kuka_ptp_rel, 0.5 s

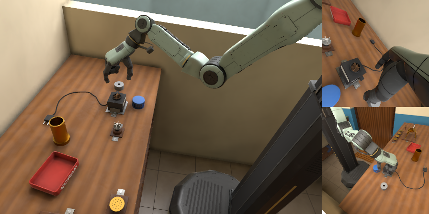R joints 18 25 84 30 -86 -53, 679 -73 117, 0 -1 -100, 78 63 0, 53, tips 20 6 149, 20 104 149, 8 53 90, -13 48 79. Torso joints 742. Camera 332 671 704, 13 -73 -67, -95 -28 11

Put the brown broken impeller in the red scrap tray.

PTP_REL {A1 -8.49, A2 -9.20, A3 13.00, A4 -19.82, A5 9.05, A6 35.93}
GRIP(24.9)
SET_thumb({thumb_x 2.6, thumb_y 14.6, thumb_z -20.7})
SET_index({index_x 3.3, index_y -17.0, index_z -17.8})
